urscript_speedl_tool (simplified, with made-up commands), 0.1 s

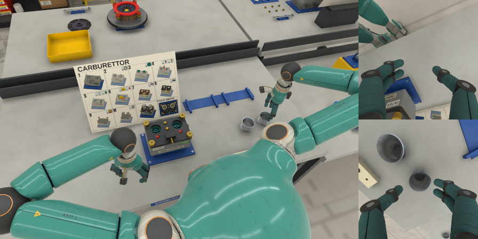R 456 838 693, 0 100 -1, 22 1 98, 63, tips 0 -41 146, 12 40 147, -12 39 147. L -123 820 359, 0 100 -1, -99 0 12, 59, tips 0 38 145, 12 -37 146, -12 -38 146. Base. Camera 932, 5 80 60, 100 -6 0

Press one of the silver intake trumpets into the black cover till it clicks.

right: speedl(in_tool([-0.008, 0.006, 0.018, 0.00, 0.00, 0.00]), a=5)
right: rq_move(125)
right: set_thumb([0.000, 0.000, 0.000])
right: set_index([0.000, 0.000, 0.000])
right: set_middle([0.000, 0.000, 0.000])
left: speedl(in_tool([0.000, 0.000, 0.000, 0.00, 0.00, 0.00]), a=5)
left: rq_move(136)
left: set_thumb([0.000, 0.000, 0.000])
left: set_index([0.000, 0.000, 0.000])
left: set_middle([0.000, 0.000, 0.000])
set_base([0.000, 0.000, 0.00])
